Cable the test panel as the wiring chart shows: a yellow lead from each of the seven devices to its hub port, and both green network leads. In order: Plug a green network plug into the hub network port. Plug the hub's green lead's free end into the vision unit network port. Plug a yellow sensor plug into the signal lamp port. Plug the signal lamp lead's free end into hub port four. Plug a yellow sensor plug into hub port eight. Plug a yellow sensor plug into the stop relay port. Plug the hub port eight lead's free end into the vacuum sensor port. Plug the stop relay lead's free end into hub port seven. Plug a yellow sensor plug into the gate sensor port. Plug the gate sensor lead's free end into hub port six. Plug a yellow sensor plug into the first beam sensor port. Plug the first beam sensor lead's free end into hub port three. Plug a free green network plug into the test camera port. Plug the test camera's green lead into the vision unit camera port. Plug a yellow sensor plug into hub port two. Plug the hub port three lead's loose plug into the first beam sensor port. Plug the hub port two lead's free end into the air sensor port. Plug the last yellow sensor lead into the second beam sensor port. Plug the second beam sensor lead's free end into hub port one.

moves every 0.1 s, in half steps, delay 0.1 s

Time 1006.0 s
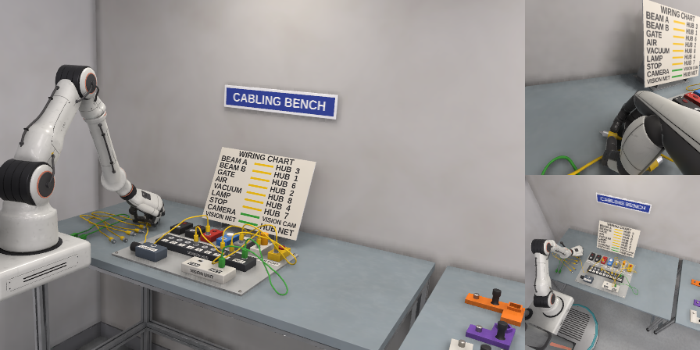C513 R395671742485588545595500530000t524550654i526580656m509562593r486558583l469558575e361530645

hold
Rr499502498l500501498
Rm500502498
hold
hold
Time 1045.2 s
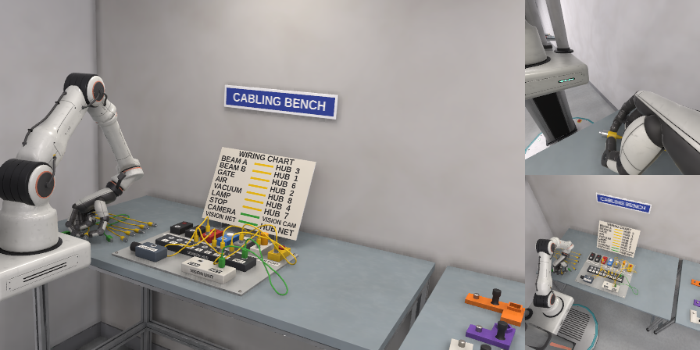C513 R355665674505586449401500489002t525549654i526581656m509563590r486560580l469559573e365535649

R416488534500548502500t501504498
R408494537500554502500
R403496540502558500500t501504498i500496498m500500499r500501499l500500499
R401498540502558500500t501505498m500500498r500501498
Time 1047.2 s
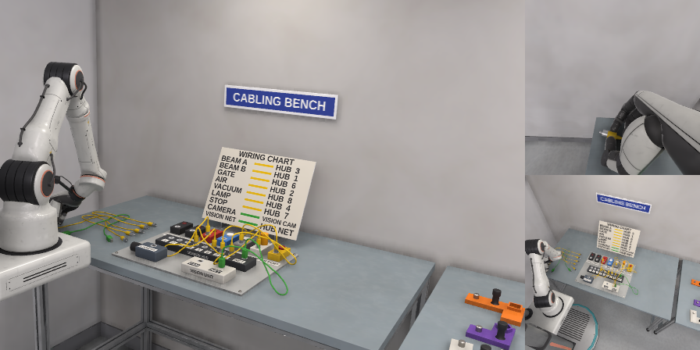C513 R307671695464586465431500573002t526549655i526581657m509562594r486560584l469558576e351528645

Rt500501500i500499500l501500500
Rt500499500i500501500l500500499
Rt500499500l500500499
Rt500498500i500502500
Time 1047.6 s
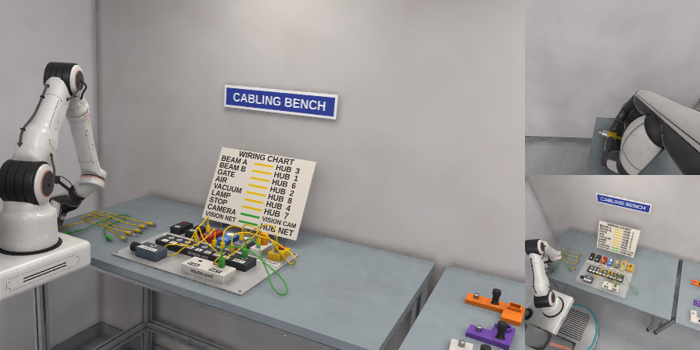C513 R307671695464586465431500573002t525548655i525582657m509562594r486560584l469557576e351528645

Rt500497500i499503500
Rt500495500i499507500m500500501r500499501l500500502
Ri499507499m500498505r500500503l501498504
Rm499499508r500501505l502497504
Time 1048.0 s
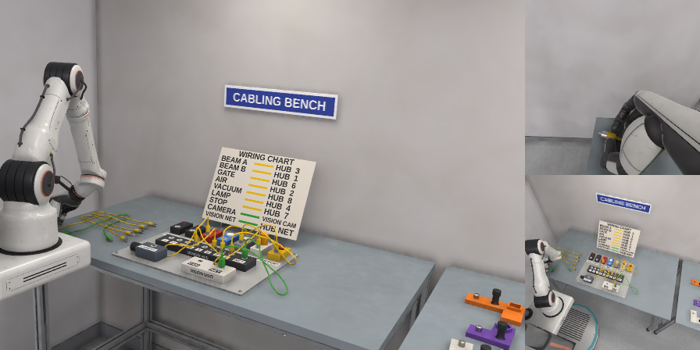C513 R307671695464586465431500573008t525545655i525586657m509562595r486559584l469557576e351528645

Rt499499500m499500508r500501505l501498504
Rm500501505r500500503
Rm500501503r500500502l500500503
Rr500499502
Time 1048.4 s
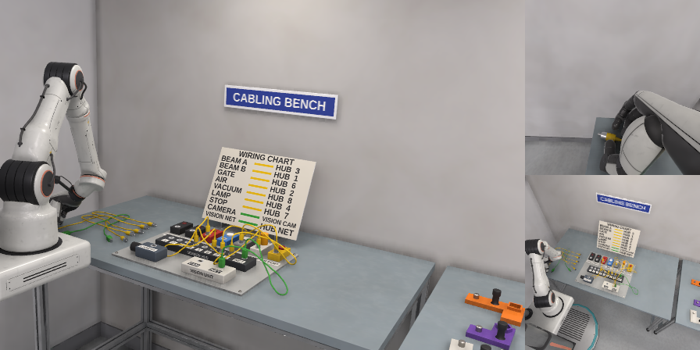C513 R307671695464586465431500573013t525542655i524591657m509561603r486560590l470555581e351528645

Rl501500502
Rm500500501r500499502l501501502
Rr500499502
R500494498l500501501
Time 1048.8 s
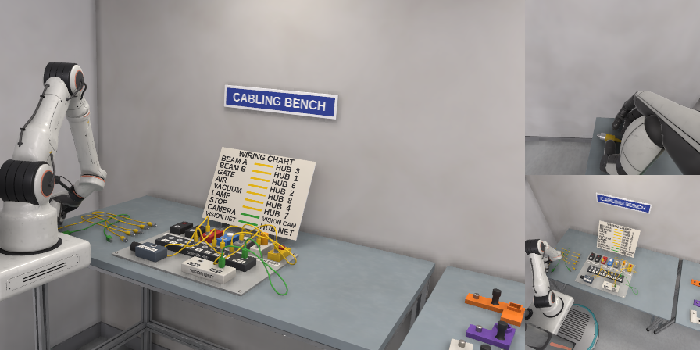C513 R307671695464586465431500573013t524542655i524591657m509562605r486559592l470555584e351528645

R500480498r500499501
R501462496
R505440495
R513424492
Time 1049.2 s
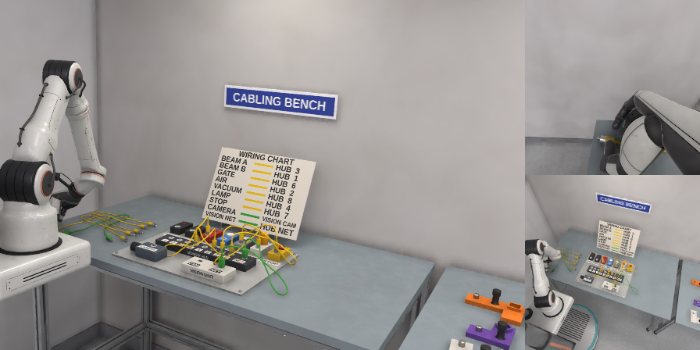C513 R307667695464587465431500573013t524542655i524591657m509562605r486558594l470556585e351526642

R536426477
R560438462
R584450450
R600462440
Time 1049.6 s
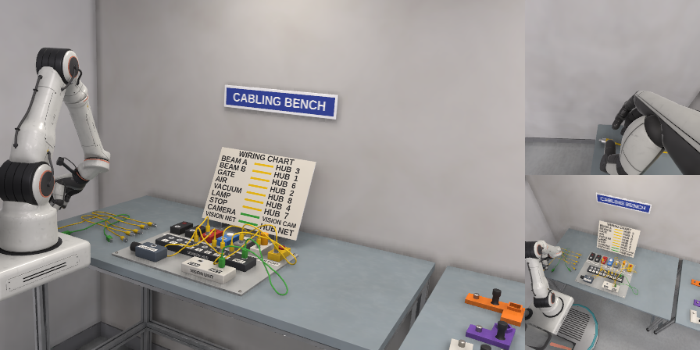C513 R314652691464587466432500573013t524542655i524591657m509562605r486558594l470556585e353517629

R607468435498498502500
R609468435
R607468435
R606470437
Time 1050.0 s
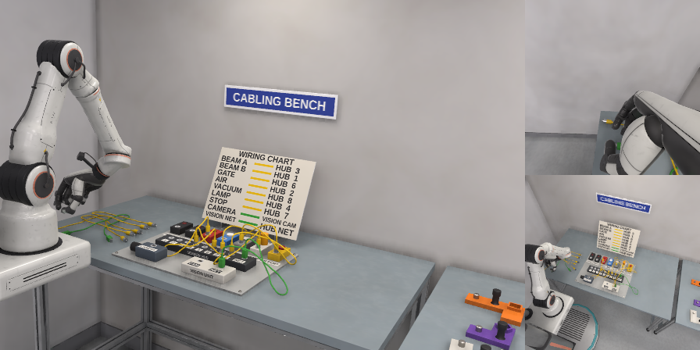C513 R336644678462587467432498574013t524542655i524591657m509562605r486558594l470556585e360512617

R604470439
R598472442
R573478454
R551486469
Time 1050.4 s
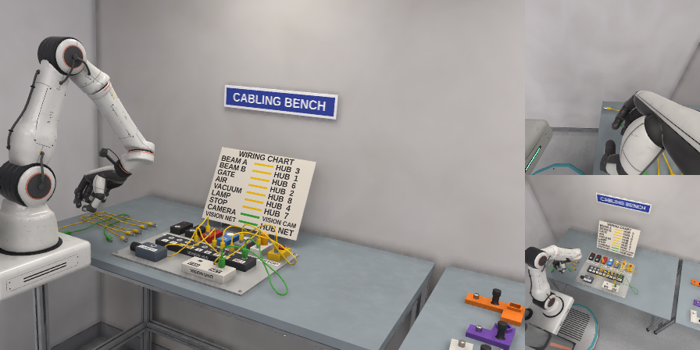C513 R358638665462587467432498574013t524542655i524591657m509562605r486558594l470556585e364510608

R525494483
hold
R500500498
hold
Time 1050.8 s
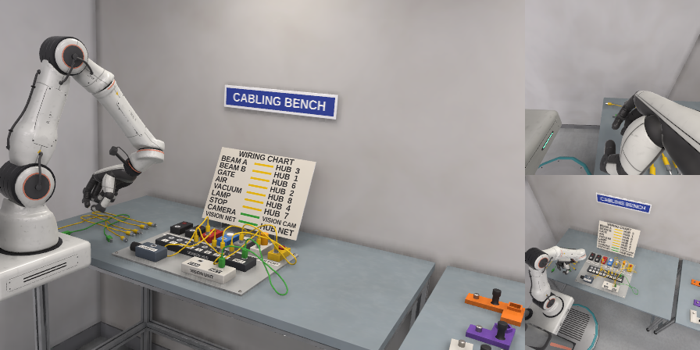C513 R365636661463586466432499573013t524542655i524591657m509562605r486558594l470556585e366510607

hold
hold
hold
hold
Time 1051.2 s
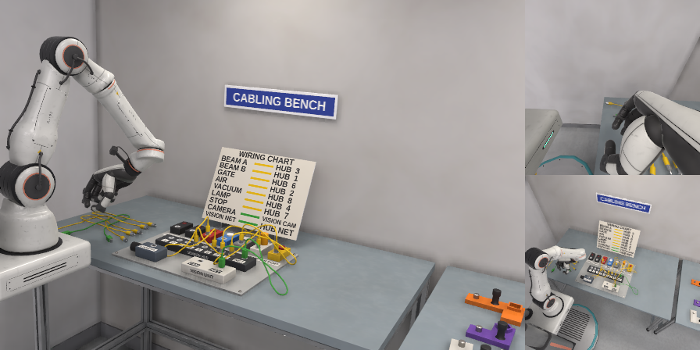C513 R365636661463586465431500573013t524542655i524591657m509562605r486558594l470556585e366510607

hold
hold
hold
hold
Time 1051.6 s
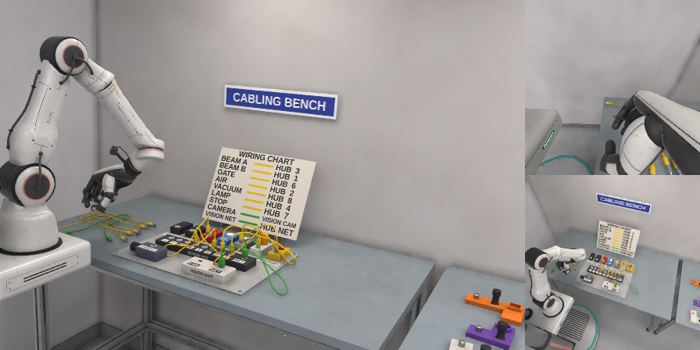C513 R365636661463586465431500573013t524542655i524591657m509562605r486558594l470556585e366510607

hold
hold
hold
hold
